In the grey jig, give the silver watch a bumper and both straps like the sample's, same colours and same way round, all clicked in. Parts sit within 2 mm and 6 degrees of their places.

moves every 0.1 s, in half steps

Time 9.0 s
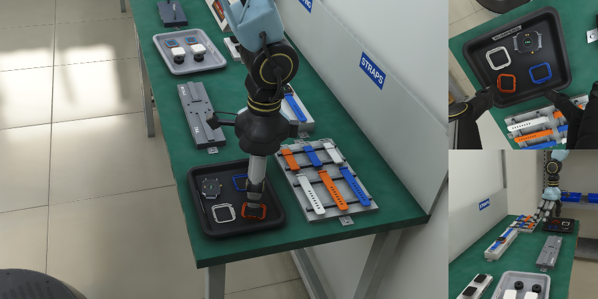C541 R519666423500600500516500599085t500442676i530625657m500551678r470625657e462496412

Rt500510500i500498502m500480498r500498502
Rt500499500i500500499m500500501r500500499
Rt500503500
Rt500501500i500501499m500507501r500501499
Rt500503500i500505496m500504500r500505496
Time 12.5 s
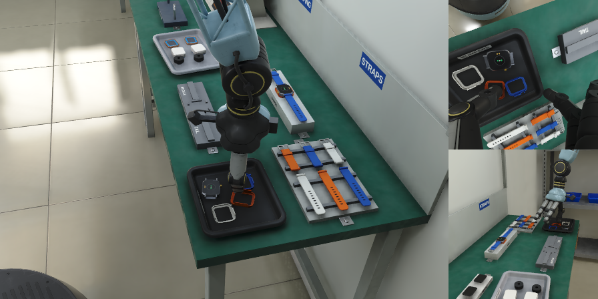C541 R512666436504597524516476596080t500447676i530622659m500550678r470622659e462496391

R501498482496500499500t500505499m500494497
R502498476490500500500t500509494m500491492
R502500470485500504500t500511488i500503497m500489487r500503497
R503504468481500503500t500512484m500490485
R503508464477500505500t500511486m500490489
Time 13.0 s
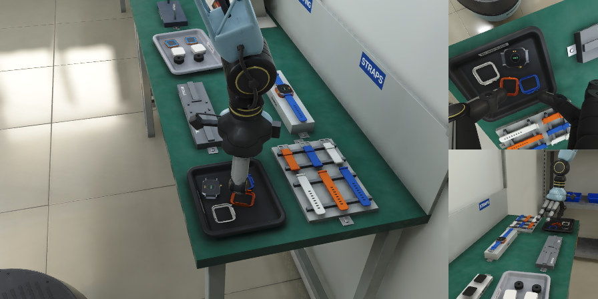C541 R512666428502599512517487598052t500460664i530621660m500535664r470621660e461494398

R503512468477500503500t500509491m500497494
R504514474481500503500m500497498
R501514480488500502500t500504501m500495498
R500512484492500501500t500504507i500501499m500481493r500501499
R499508492t500492506i500504496m500499500r500504496
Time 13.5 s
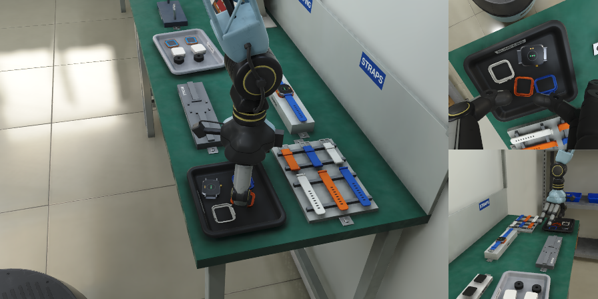C541 R513670422500600500517500599031t500469661i530620661m500523657r470620661e463496411

Rt500497499
Rt500501495m500506502
Rt500503496i500503497m500504501r500503497
R502502500
R502514502500504500500m500502501
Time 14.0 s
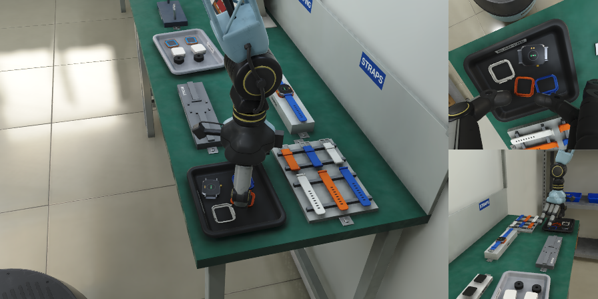C541 R513670422500600500517500599038t500468658i530619662m500529659r470619662e463496411

R504526503500508500500i500503497r500503497
R504530503500508500500i500506494r500506494
R502526502
R500514502i500507494r500507494
Ri500506494
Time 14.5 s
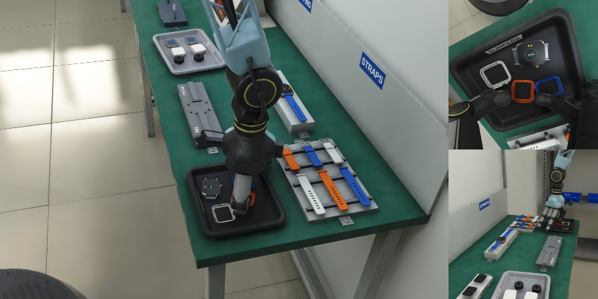C541 R514676422500600500521500598038t500468658i530621660m500530660r470621661e466501413

Ri500506495r500503497
R498500500r500503497
hold
Rr500505496
Rt500504500i500501499m500497500r500504496
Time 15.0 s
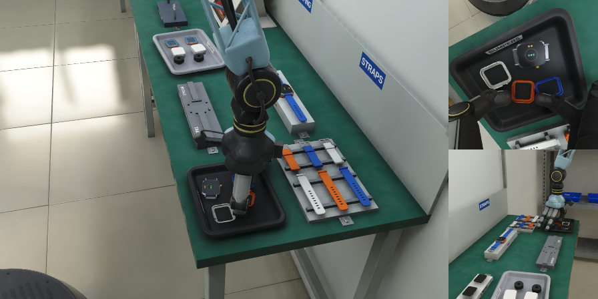C541 R514676422500600500521500598038t500468658i530624658m500530660r470623659e466501413

Rt500505500m500495500r500503497
hold
Rt500501500m500499500
Rt500500499i500500499m500497499r500498502
Ri500498501r500494505
Rt500501499i500497502r500493506
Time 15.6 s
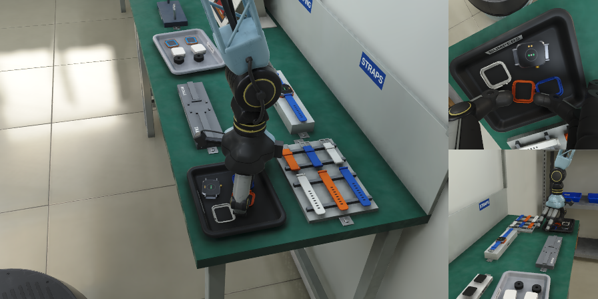C541 R514676422500600500521500598034t500470658i530620661m500527660r470623658e466501413

Ri500499501r500493505
Rr500494505
hold
hold
R500488500
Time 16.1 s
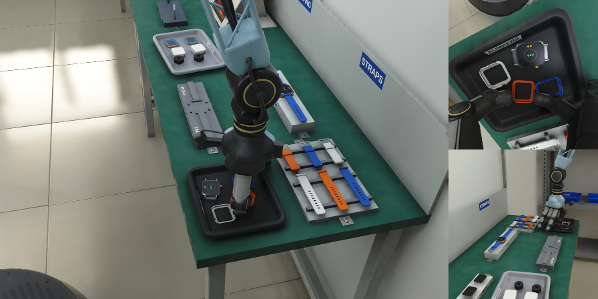C541 R514676422500600500521500598034t500470658i530619662m500527660r470615665e466501413

R500474500500496500500
R497454508500488500500
R493440519500478500500e469454505
R485438544500460500500
R476446567500442500500
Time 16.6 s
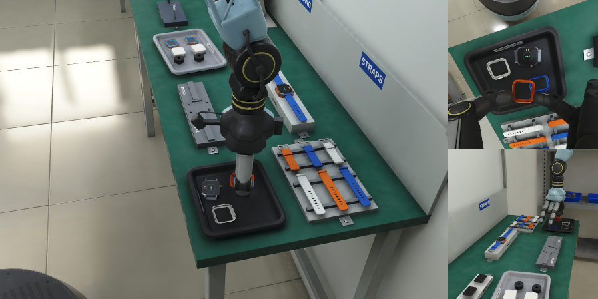C541 R512664427500600500504500600034t500470658i530619662m500527660r470614666e460492413

R469464584498432500500
R468480592498430500500
R467494598500430502500
R467500596500430502500
R468500594500430500500
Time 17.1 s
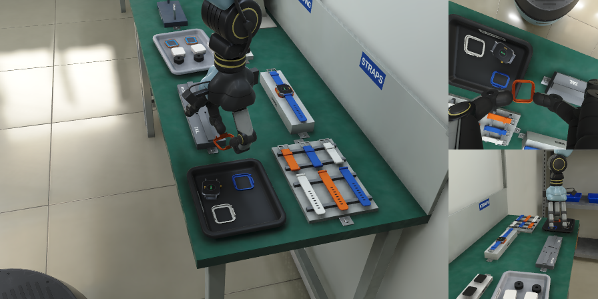C541 R504659450500600500444500583034t500470658i530619662m500527660r470614666e456488421

R465500596502430500500
R465500596502430500500
R465500596500430500500
R465500596500430500500
R467502596500430500500
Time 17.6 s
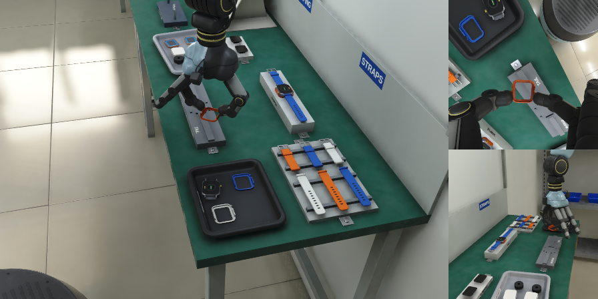C541 R494659476500600500405500531034t500470658i530619662m500527660r470614666e456490430

R468506594500432500500
R466514592500434500500
R469526582502446500500
R478536565502462500500
R488540539502480500500
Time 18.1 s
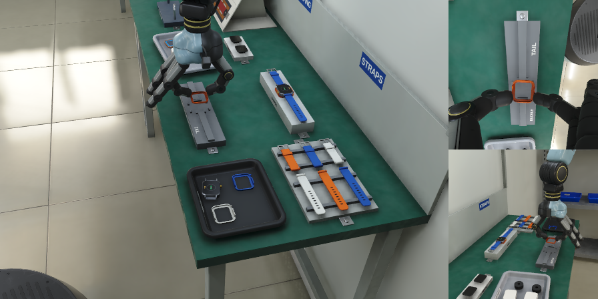C541 R487664498500600500402500478034t500470658i530619662m500527660r470614666e460498440

R494534515500492500500
R498518502
R500506498
hold
hold
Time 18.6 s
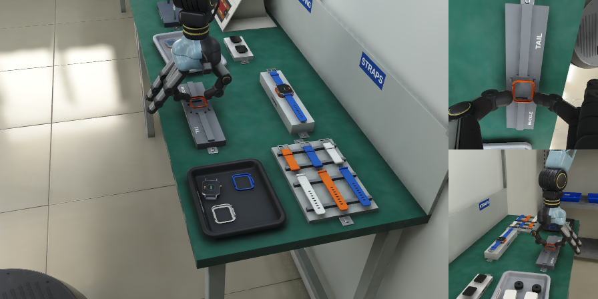C541 R486669500500600500403500475034t500470658i530619662m500527660r470614666e461502443

R502506498
R502512500
R502514500
R502510500
R500510500
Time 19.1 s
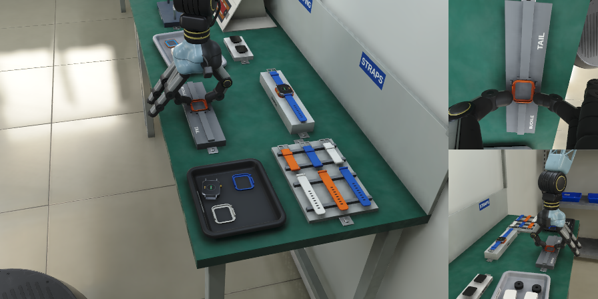C541 R486672500500600500403500475034t500470658i530619662m500527660r470614666e462504444

R500508500
R500506500
hold
hold
Rt500501500m500499500
Rt500500499m500500501
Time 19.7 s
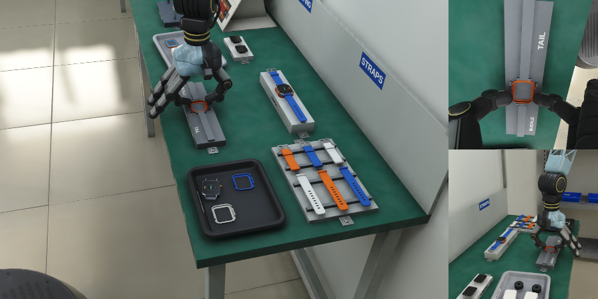C541 R486673500500600500403500475034t500470658i530619662m500527660r470614666e462504444

Rt500499500m500501500
hold
Rt500498500m500502500
Rt500498500m500502500
Ri500502498m500502500r500503497
Ri500504497r500507495
